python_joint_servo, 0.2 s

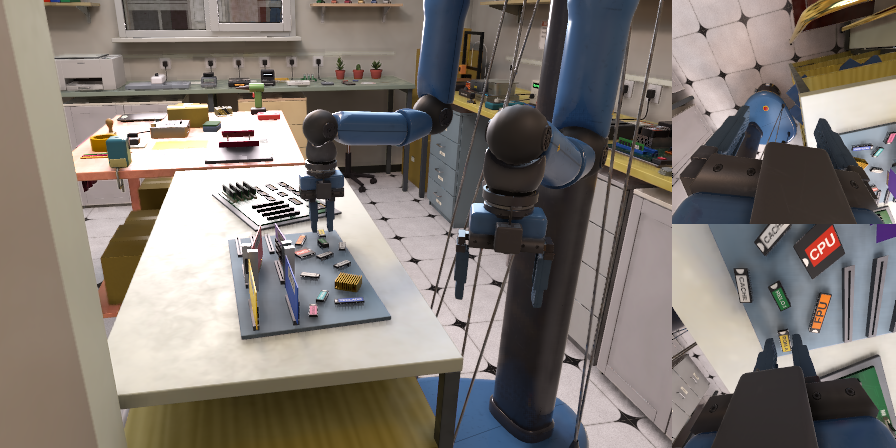R joints -10 -3 101 0 -97 -66, 409 -160 34, 0 0 -100, 97 -24 0, 25. L joints 28 -6 118 0 -111 25, 354 365 114, 1 1 -100, 81 -59 0, 94. Torso joints 805. Base. Camera 827 879 477, -37 -85 -37, -92 40 0
right.servo_j([-0.167, -0.060, 1.755, 0.002, -1.699, -1.158])
right.gripper.move(0.025)
left.servo_j([0.497, -0.104, 2.052, -0.004, -1.933, 0.443])
left.gripper.move(0.094)
torso.move(0.805)
base.move(0.000, 0.000, 0.000)

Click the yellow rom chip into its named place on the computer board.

right.servo_j([-0.167, -0.058, 1.728, 0.002, -1.673, -1.159])
